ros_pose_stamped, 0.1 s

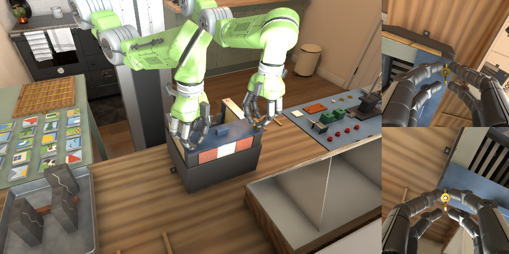R 572 -22 222, -1 0 -100, -42 91 0, 9, tips 19 -12 146, 18 13 147, -18 11 146, -18 -13 147. L 571 198 222, 0 0 -100, 95 32 0, 8, tips 18 13 147, 18 -11 146, -18 -13 147, -18 12 147. Base. Camera 979 -189 631, -71 29 -64, 39 92 -1
right_pose: {position: {x: 0.5716, y: -0.0218, z: 0.2220}, orientation: {x: 0.216, y: -0.976, z: -0.001, w: 0.004}}
right_gripper: {position: 0.0091}
right_thumb: {thumb_x: 0.0185, thumb_y: -0.0121, thumb_z: 0.1461}
right_index: {index_x: 0.0184, index_y: 0.0130, index_z: 0.1466}
right_middle: {middle_x: -0.0184, middle_y: 0.0114, middle_z: 0.1457}
right_ring: {ring_x: -0.0184, ring_y: -0.0131, ring_z: 0.1466}
left_pose: {position: {x: 0.5712, y: 0.1984, z: 0.2218}, orientation: {x: 0.583, y: 0.813, z: -0.001, w: 0.001}}
left_gripper: {position: 0.0080}
left_thumb: {thumb_x: 0.0183, thumb_y: 0.0127, thumb_z: 0.1465}
left_index: {index_x: 0.0184, index_y: -0.0113, index_z: 0.1460}
left_middle: {middle_x: -0.0184, middle_y: -0.0130, middle_z: 0.1466}
left_ring: {ring_x: -0.0184, ring_y: 0.0121, ring_z: 0.1466}
base: {forward: 0.0000, left: 0.0000, turn_left: 0.000}

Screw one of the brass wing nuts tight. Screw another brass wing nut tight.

right_pose: {position: {x: 0.5709, y: -0.0224, z: 0.2262}, orientation: {x: 0.462, y: -0.887, z: 0.000, w: 0.005}}
right_gripper: {position: 0.0097}
right_thumb: {thumb_x: 0.0193, thumb_y: -0.0126, thumb_z: 0.1463}
right_index: {index_x: 0.0184, index_y: 0.0128, index_z: 0.1469}
right_middle: {middle_x: -0.0184, middle_y: 0.0124, middle_z: 0.1467}
left_pose: {position: {x: 0.5710, y: 0.1986, z: 0.2260}, orientation: {x: 0.353, y: 0.936, z: -0.001, w: 0.001}}
left_gripper: {position: 0.0082}
left_thumb: {thumb_x: 0.0183, thumb_y: 0.0126, thumb_z: 0.1465}
left_index: {index_x: 0.0184, index_y: -0.0123, index_z: 0.1460}
left_middle: {middle_x: -0.0184, middle_y: -0.0131, middle_z: 0.1465}
left_ring: {ring_x: -0.0184, ring_y: 0.0131, ring_z: 0.1466}
